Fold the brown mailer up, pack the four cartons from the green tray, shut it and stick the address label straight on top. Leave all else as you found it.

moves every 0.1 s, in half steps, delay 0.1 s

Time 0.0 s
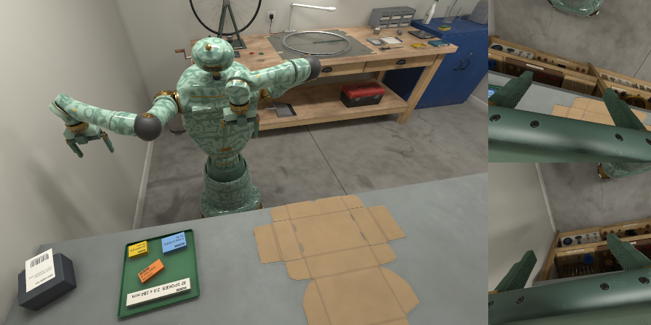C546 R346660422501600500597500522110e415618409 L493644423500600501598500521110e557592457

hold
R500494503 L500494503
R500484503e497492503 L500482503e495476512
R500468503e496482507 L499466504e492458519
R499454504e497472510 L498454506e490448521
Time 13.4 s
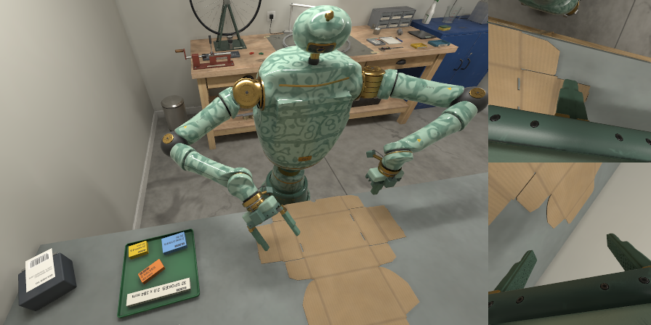C546 R528666329557555439572431505110e435633402 L625689388500600500599500516000e684605418

R502554584545490533500e514482468
R498544585541484535500e516482466
R497532584537480534500e519482466
R493520576530478533500e519478466
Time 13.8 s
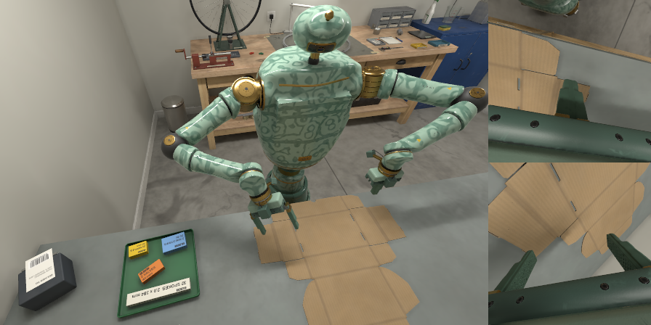C546 R528678346543583465587451491110e438629396 L625689388500600500599500516000e684605418

R491510566525478532500e523476464
R490502555521480528500e520476467
R488496545516480527500e522476468
R485494540513482524500e518476473
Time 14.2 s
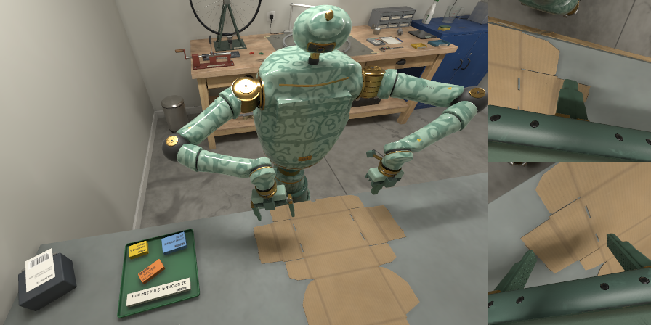C546 R526682360526595486596473498110e442625389 L625689388500600500599500516000e684605418

R483494533510484522500e517476477
R482494527509486521500e514478480
R482492521507486519500e511480483
R486492517505488515500e512482486
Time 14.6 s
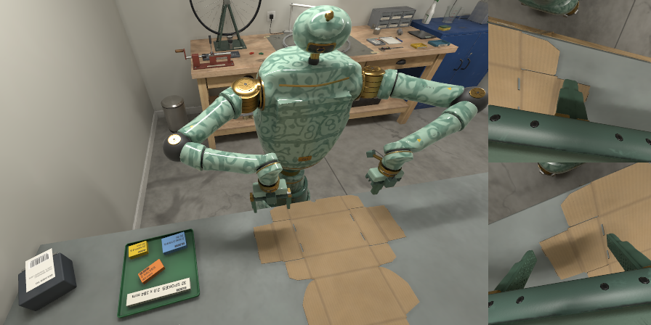C546 R522681367511599496599490509110e445620385 L625689388500600500599500516000e684605418

R488494514505492512500
R489494509505494510500
R492496506502496507500
hold
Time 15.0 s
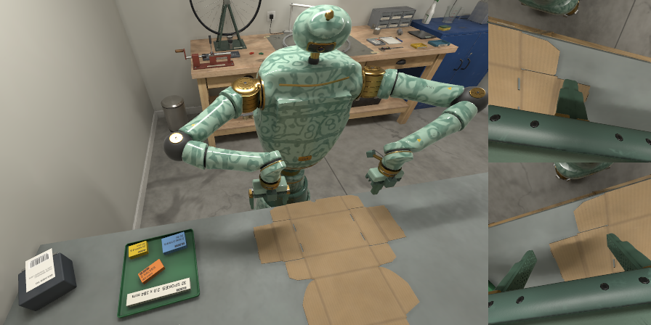C546 R519680370501600500599499515110e447617382 L625689388500600500599500516000e684605418

hold
hold
Le502512504
Le507528511
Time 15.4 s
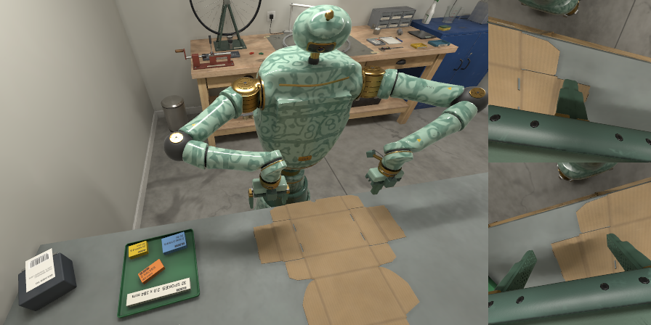C546 R519680371500600500599500516110e447617382 L625689388500600500599500516000e684605418

Le508542515
Le509548518
Le506548518
Le503550518
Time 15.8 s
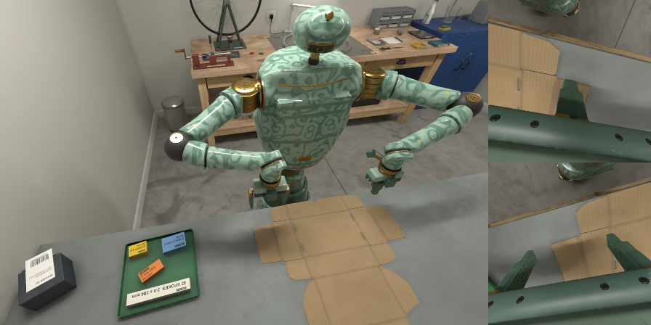C546 R519680371500600500599500516110e447617382 L625689388500600500599500516000e686613421

Le501546517
Le500534513
hold
hold
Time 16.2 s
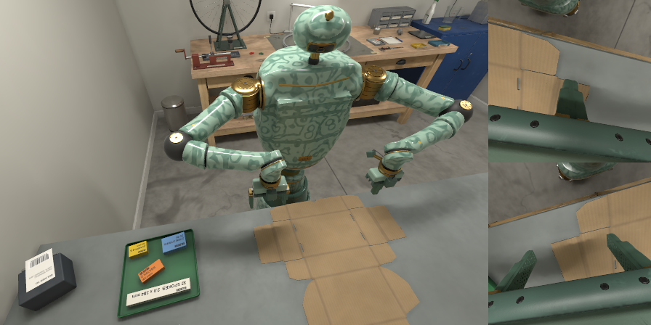C546 R519680371500600500599500516110e447617382 L625689388500600500599500516000e687621424

R496532505500498500460 L496520507
R495564509500498500460 L494538513500498500500
R495580509500498500460 L493548515
R496576507500498500460 L494548510500498500500
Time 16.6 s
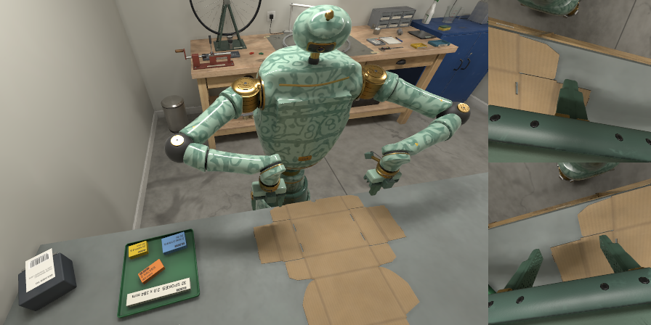C546 R519686371500600500599500517074e447620383 L624693390500600500599500517000e686624424

R496568507500498500460 L496544507
R498556506499498502465 L497534503
R500540503 L499524502
R502530501 L499520502
